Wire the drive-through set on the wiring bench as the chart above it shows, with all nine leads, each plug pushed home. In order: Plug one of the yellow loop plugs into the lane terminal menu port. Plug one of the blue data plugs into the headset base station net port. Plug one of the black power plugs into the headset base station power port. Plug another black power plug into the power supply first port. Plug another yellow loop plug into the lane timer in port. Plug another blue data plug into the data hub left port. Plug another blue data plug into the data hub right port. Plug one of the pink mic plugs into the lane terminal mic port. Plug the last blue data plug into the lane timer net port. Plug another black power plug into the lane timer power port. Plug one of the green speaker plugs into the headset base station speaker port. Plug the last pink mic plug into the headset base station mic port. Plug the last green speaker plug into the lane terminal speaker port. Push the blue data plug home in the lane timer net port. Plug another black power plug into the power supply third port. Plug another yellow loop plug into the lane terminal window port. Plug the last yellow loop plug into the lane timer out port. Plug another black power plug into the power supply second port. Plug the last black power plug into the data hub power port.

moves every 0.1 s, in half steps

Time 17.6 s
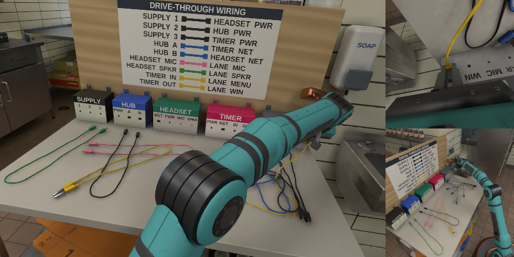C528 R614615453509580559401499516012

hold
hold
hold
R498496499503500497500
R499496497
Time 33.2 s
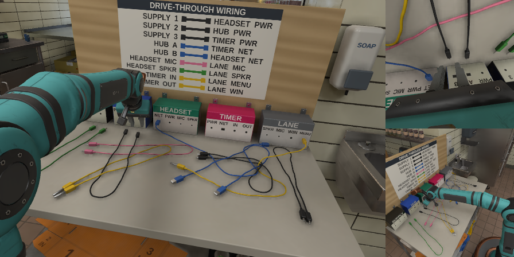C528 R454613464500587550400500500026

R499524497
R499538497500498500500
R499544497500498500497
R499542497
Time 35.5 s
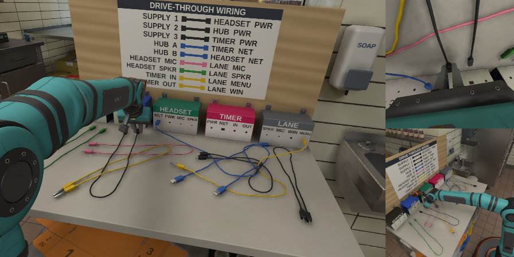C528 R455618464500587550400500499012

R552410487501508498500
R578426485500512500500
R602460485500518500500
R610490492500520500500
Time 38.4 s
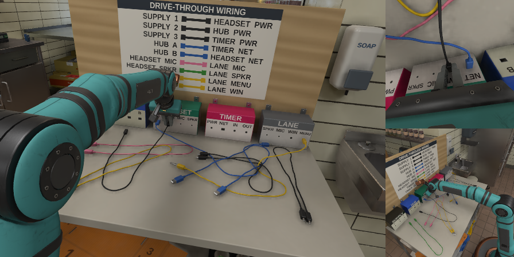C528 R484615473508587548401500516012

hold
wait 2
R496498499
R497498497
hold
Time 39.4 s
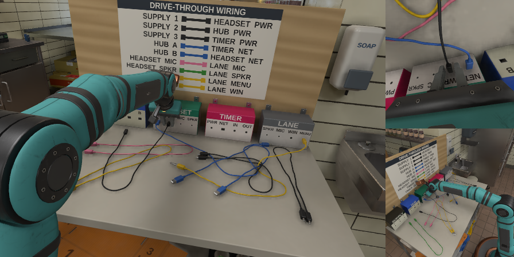C528 R484615472508587549401500516023

hold
R498486495
R497468486
R481448476500498500500
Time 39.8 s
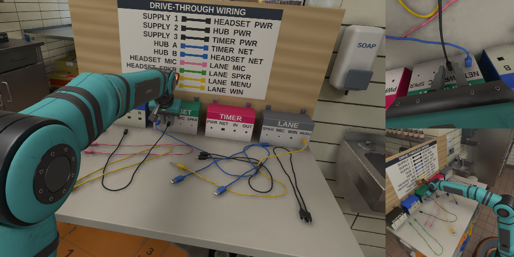C528 R484612471508587549401500516023

R458432469500496500500
R424440474500492500503
R396464487500488500500
R379490497500486500500
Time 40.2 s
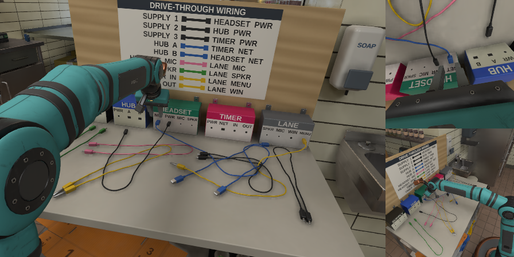C528 R469603468505587550401500511026

R373506503500486500500
R376518505500488500500
R383532503500490500500
R406542501500492500500
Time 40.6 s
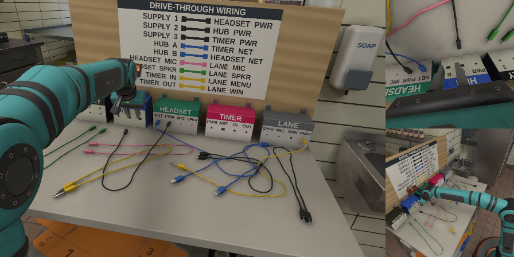C528 R448607469502587550400501504026

R436544499500494500500
R466532500
R485516499
hold
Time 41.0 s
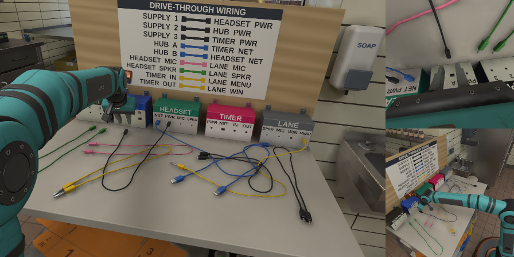C528 R441613469501587550400501502026

R499498497
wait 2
R501510498
R501522498
R501538498499502502500
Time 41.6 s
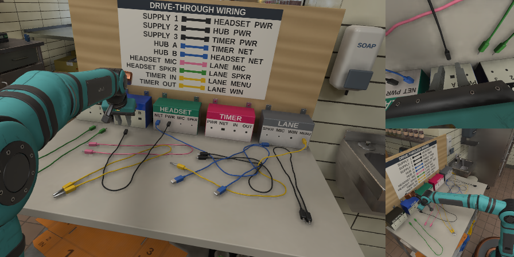C528 R441615469501587550400501502026

R500546500499502502497
R501544498
R501532498500502500500
R501516498
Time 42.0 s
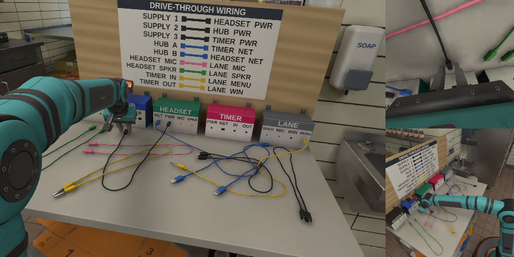C528 R441623469501587550400500503023

hold
hold
R499496497500500500477
hold
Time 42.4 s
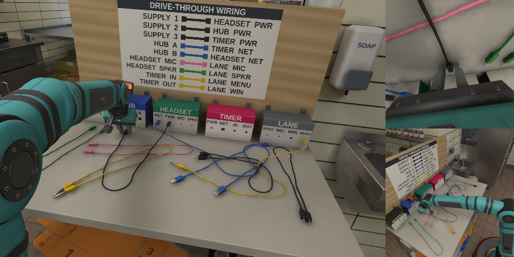C528 R441624469501587550400500503022

hold
R501498498
hold
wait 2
R498476495500502500500
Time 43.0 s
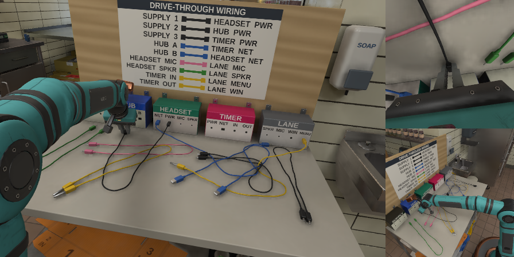C528 R441624469501587550400500503012

R494450493500506500500
R489414489502510501500
R484392485501512498500
R475376480501512498500
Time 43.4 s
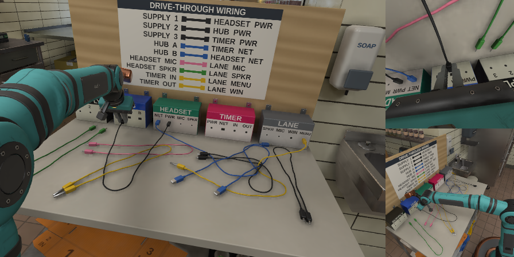C528 R439609467505587550400500509012

R462376475500512500500
R443386464500510500500
R425400455500508500500
R409418446
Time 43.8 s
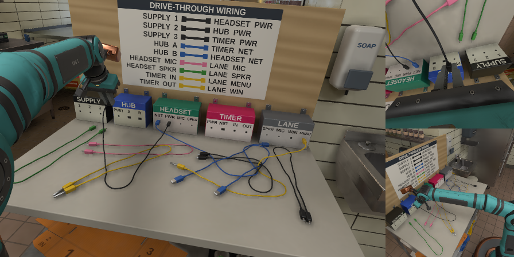C528 R428589461508587549401500516012

R398432442
R394438441
R392440440
R393440438
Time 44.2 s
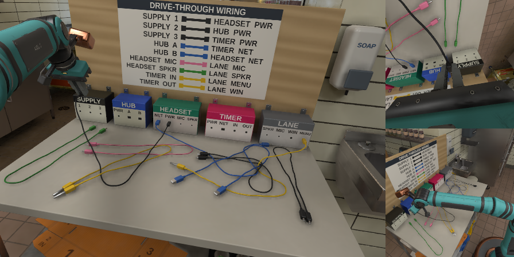C528 R409578450508587549401500516012

R393442438
R390450446
R390462458
R409504498
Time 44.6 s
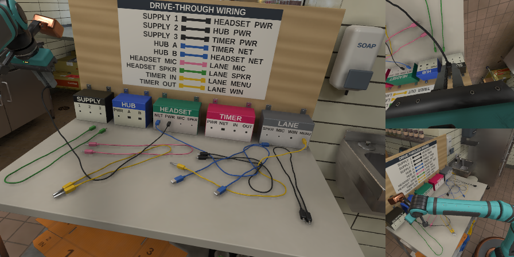C528 R389570441508587549401500516012

R436546540
R468582573
R493594587
R507594588
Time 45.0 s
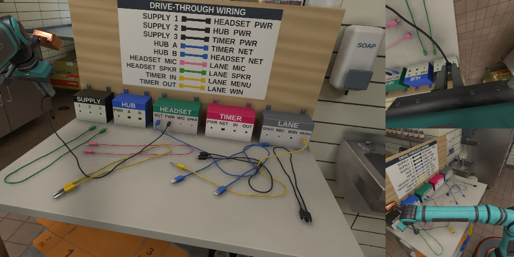C528 R383584454508587549401500516012

R512594588
R511594590
R513592590
R513590590
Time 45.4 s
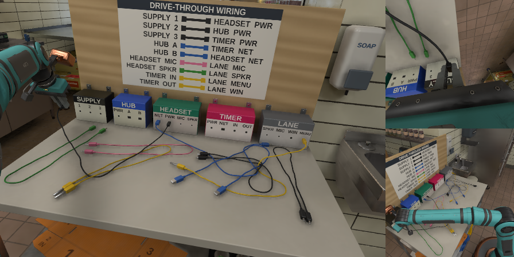C528 R385602471508587549401500516012

R513582584
R511566568
R510546548
R507522526
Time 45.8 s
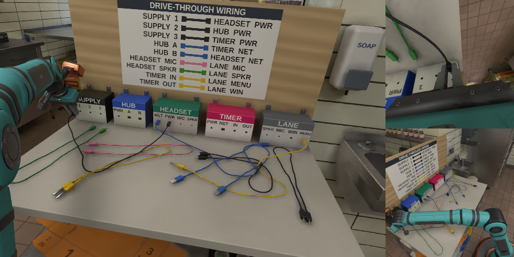C528 R387614483508587549401500516012

hold
hold
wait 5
R503496497
hold
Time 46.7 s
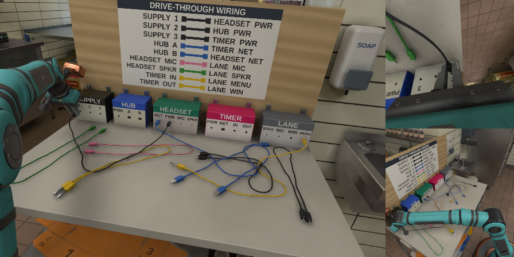C528 R387615484508587549401500516012

hold
hold
R502496501
R502496505
R502498507
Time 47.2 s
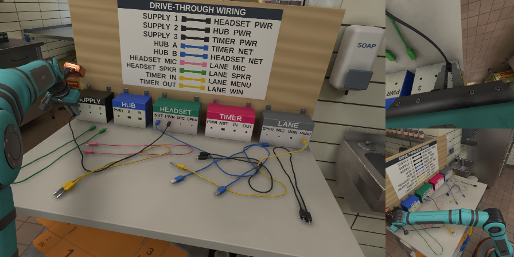C528 R387614484508587549401500516012

R503498510502500501500
R502498511
R504496512
R504498512
